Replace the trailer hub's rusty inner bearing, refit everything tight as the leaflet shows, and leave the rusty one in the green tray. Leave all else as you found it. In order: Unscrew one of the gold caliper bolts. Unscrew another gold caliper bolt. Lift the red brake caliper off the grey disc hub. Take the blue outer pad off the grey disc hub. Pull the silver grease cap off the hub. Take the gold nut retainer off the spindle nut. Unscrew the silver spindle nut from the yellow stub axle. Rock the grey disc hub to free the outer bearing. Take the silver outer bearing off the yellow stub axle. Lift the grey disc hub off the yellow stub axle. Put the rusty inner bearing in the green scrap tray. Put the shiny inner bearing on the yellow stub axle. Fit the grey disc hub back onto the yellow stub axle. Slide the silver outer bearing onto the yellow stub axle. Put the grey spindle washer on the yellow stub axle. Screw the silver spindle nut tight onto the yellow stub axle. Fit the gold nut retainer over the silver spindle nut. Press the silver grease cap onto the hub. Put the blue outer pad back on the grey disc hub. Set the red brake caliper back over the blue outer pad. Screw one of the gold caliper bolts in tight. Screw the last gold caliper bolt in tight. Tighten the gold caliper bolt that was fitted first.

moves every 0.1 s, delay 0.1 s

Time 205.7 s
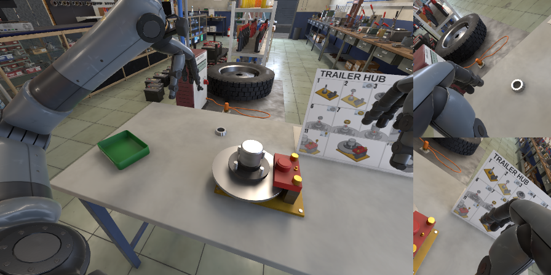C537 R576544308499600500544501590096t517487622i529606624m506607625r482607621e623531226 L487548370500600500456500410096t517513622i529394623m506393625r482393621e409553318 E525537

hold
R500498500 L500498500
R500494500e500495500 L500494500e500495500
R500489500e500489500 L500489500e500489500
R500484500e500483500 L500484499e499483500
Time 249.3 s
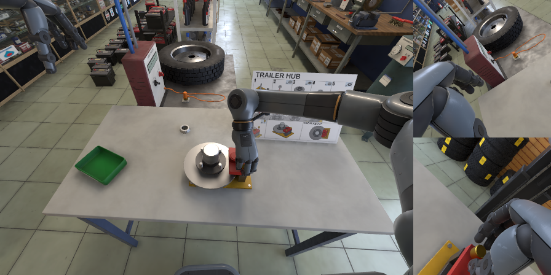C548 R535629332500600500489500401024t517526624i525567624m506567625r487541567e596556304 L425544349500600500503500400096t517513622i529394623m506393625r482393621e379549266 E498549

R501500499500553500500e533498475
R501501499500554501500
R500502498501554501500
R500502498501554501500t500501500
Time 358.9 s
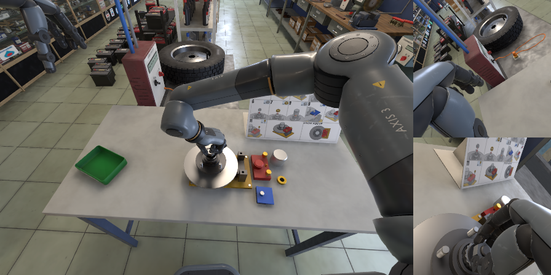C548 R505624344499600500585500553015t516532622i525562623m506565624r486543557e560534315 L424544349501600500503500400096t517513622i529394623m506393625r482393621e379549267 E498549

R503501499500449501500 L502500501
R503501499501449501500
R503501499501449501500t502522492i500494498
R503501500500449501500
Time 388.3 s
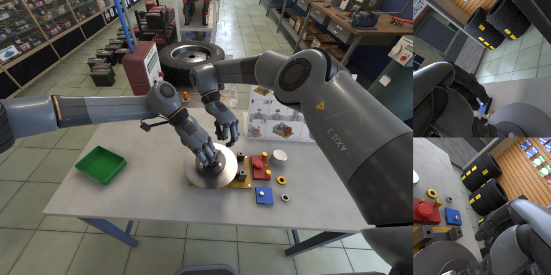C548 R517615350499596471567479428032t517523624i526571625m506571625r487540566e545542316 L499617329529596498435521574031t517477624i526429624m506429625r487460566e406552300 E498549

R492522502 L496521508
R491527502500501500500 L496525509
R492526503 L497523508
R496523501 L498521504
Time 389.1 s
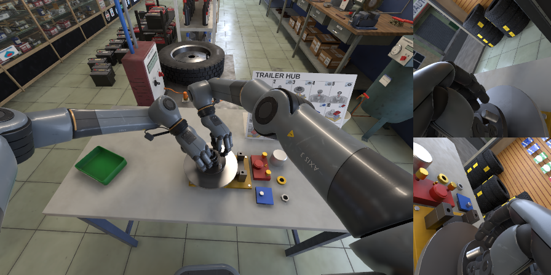C548 R513631351498596471566479428032t517523624i526571625m506571625r487540566e539559314 L497631333529596499434521573031t517477624i526429624m506429625r487460566e408560301 E498549

hold
hold
hold
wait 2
R500501500e496500500 L501503500
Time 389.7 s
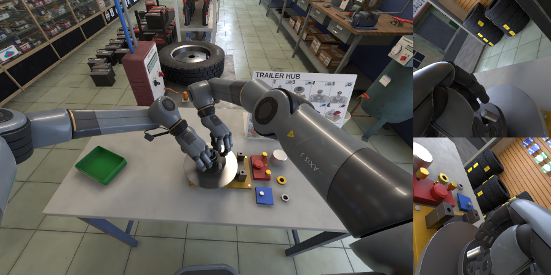C548 R513631351498596471566480428032t517523624i526571625m506571625r487540566e539559314 L497631333529596499434520573031t517477624i526429624m506429625r487460566e408560301 E498549

R499503501500499500500e494502498 L501506500
R499505501500498500500e494504498 L501507500
R499505501e494504498 L501506500
R500504500500499500500e497503500 L501505500
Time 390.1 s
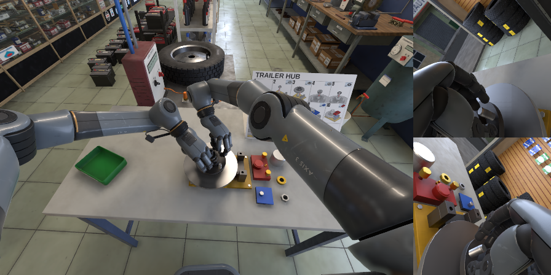C548 R513631352498596471567480429030t517524624i526571625m506571625r487540566e536560314 L497633334529596500434520573031t516477623i526429624m506429625r487460566e409561302 E498549

Rt500498500
hold
Rt500502500i500496500m500497500 Lt501498500i500502500m500503500
Rt500504500i499494500m500495500 Lt501496500i500504500m500505500
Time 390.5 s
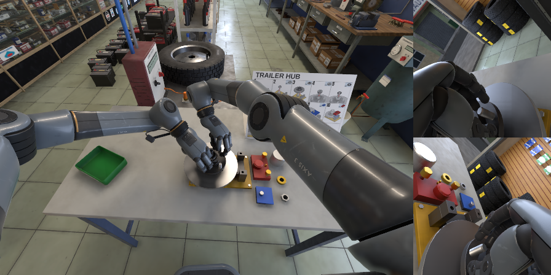C548 R513632352498596472568480429029t516525623i526570625m506570625r487540566e536560314 L497633334529596500434520573030t516476623i526430624m506430625r487460566e409561302 E498549

Ri499494500m500495500 Li500504500m500505500
Rt500503500i499494500m500495500 Lt501496500i500504500m500505500
Rt501503501i499494500m500498500 L502504499t501496500i500504500m500505500
Ri499494500m500500499 Li500504500m500505500
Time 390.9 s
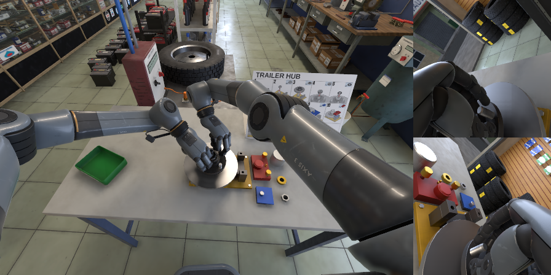C548 R513632352498596472568480429018t516529623i525562625m506565625r487540566e536560314 L497633334529596500434520573021t516473623i525435624m506436625r487460566e409561302 E498549

Rt501504500i499493499 L501503500499500500500t501496500i500504500m500500499
Rt501506500i500499499m500501500 Lt501496500i500504500
Rt501506499 Lt501496500i500504500m500499500
Rt501505500 Lt501496500i500505500
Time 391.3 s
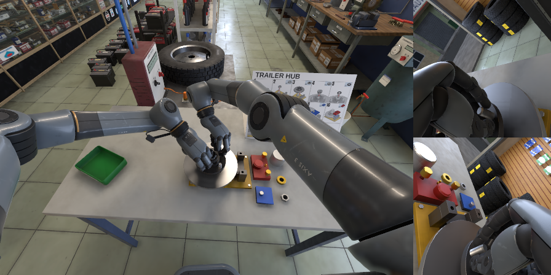C548 R513632352499596471568480429012t516534624i525560625m506566624r487540566e536560314 L497634334529596500434520573014t516469623i525440625m506436624r487460566e410561302 E498549

Rt501505500 Lt501496500i500505500
Li500499500
Rt501509497i500495499m500495499 Lt500497501i500499500m500499500
Rt504529486i499484494m500485494r500500498 Lt501492498i499507498m500505498
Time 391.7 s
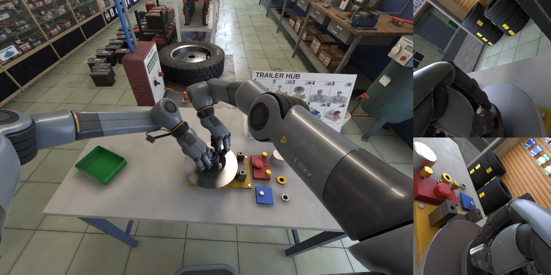C548 R513632352499596471568480429009t517538624i525561625m506565624r487540566e536560314 L497634334529596499434520573011t517465624i525440625m506435625r487460566e410561302 E498549

Rt508545469i498474487m500477488r500500497 Lt504471487i498520493m500516493r500499498
Rt511548464i498472485m500475486r500500497 Lt508456470i498529485m500526486r500500497
Rt513547464i498471484m500482490r500500497 Lt510452465i498530483m500527484r500500497
Rt514546465m500483491r500500497 Lt513453466i498530483m500523487r500500497
